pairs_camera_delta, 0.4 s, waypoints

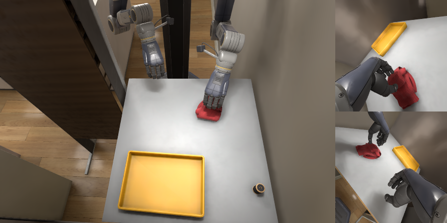R -37 -175 889, 6 50 86, 29 82 -50, 24, tips 15 27 124, 21 66 125, 4 66 126, -13 67 121, -28 68 109. L 173 -50 833, 6 50 86, 43 -79 43, 32, tips 15 -23 124, 21 -70 125, 4 -70 125, -13 -71 122, -28 -73 109. Base. Camera 794, -6 -50 -86

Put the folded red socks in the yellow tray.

R: position x=+0 y=+0 z=+0 grip=+1 thumb thumb_x=+0 thumb_y=+0 thumb_z=+0 index index_x=+0 index_y=+0 index_z=+0 middle middle_x=+0 middle_y=+0 middle_z=+0 ring ring_x=+0 ring_y=+1 ring_z=+0 little little_x=+0 little_y=+0 little_z=+0 | L: position x=+0 y=+4 z=+2 grip=+12 thumb thumb_x=+0 thumb_y=+10 thumb_z=+0 index index_x=+0 index_y=-9 index_z=+0 middle middle_x=+0 middle_y=-10 middle_z=+0 ring ring_x=+0 ring_y=-9 ring_z=+0 little little_x=+0 little_y=-9 little_z=+0 | base forward=+0 left=+0 turn_left=+0.0
